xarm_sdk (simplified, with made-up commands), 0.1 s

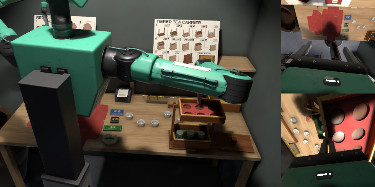R 362 -560 1122, 1 -3 -100, -99 -16 -1, 7. L 423 250 1457, 0 0 -100, 0 -100 0, 110. Base. Camera -752 -481 1868, 82 18 -55, 22 -98 1
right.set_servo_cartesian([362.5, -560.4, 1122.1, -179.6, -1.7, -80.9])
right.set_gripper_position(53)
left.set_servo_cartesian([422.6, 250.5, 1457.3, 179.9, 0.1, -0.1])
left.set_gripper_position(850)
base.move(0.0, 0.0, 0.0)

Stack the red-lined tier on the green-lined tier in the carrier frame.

right.set_servo_cartesian([362.2, -559.8, 1111.0, -180.0, -1.7, -80.9])
right.set_gripper_position(0)
left.set_servo_cartesian([422.6, 250.7, 1457.3, 179.8, 0.1, -0.1])
